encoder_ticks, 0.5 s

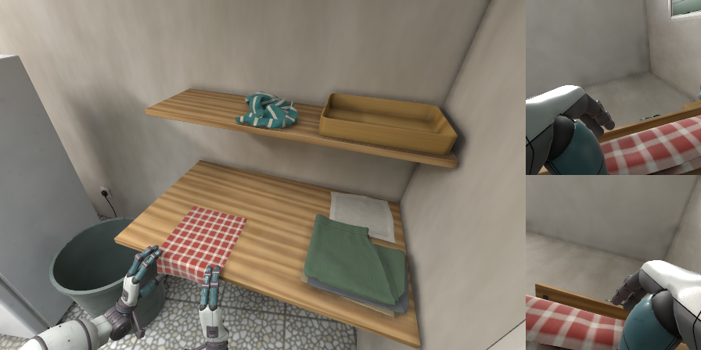R joints 21 8 -18 64 5 76 7, 641 -103 759, 92 34 19, -18 -7 98, 99, tips 21 -2 154, 30 117 155, 6 119 154. L joints 24 10 -22 60 8 79 6, 645 102 751, 91 -37 21, 19 -8 -98, 98, tips 21 1 153, 30 -118 155, 6 -118 155. Torso joints 502. Base. Camera 246 -393 1504, 78 26 -57, 33 -94 2
2292,2144,1846,2773,2106,2907,2123,99,21,-2,154,30,117,155,6,119,154,2323,2165,1797,2730,2142,2942,2116,98,21,1,153,30,-118,155,6,-118,155,502,0,0,2048

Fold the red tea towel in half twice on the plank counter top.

2277,2145,1847,2790,2105,2923,2119,87,21,3,154,30,111,155,6,111,154,2306,2166,1798,2745,2141,2960,2111,83,21,-6,154,30,-111,155,6,-111,155,502,0,0,2048
